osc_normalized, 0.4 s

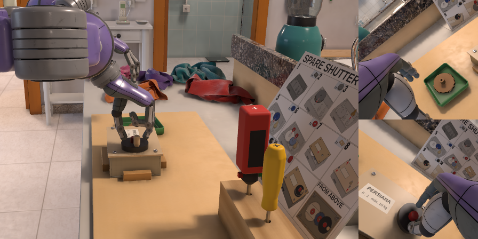R 500 -26 98, 0 -1 -100, 100 0 0, 19, tips 15 23 124, 15 71 125, 6 43 74, -10 40 66. L 475 269 149, 0 0 -100, -100 1 0, 85, tips 15 3 124, 21 -96 126, 4 -97 125, -12 -98 122. Base. Camera 414 -905 445, 19 92 -33, 98 -19 3

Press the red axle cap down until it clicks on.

[0.001, -0.001, -0.005, 0.000, 0.000, 0.000, 0.76, -0.001, 0.029, -0.002, -0.003, -0.030, 0.000, 0.000, 0.000, 0.000, 0.000, 0.000, 0.000, 0.000, 0.000, 0.000, 0.000, 0.000, 0.000, -0.77, 0.000, 0.000, 0.000, 0.000, 0.000, 0.000, 0.000, 0.000, 0.000, 0.000, 0.000, 0.000, 0.000, 0.000, 0.000]
